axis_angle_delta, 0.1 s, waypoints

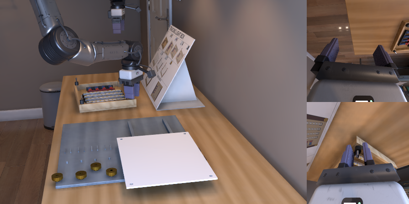R 355 -104 52, 0 0 -100, -38 -93 0, 27. L 223 405 230, 0 0 -100, 0 -100 0, 94. Base. Camera 595 -1625 521, -10 95 -31, 100 9 -3

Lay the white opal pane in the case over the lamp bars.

right position: 0.0 0.0 0.6; rotation: 0.80 -0.48 0.35 0.2
left position: 0.1 0.0 0.0; rotation: -0.90 -0.43 -0.08 0.5
base: 0.0 0.0 0.0
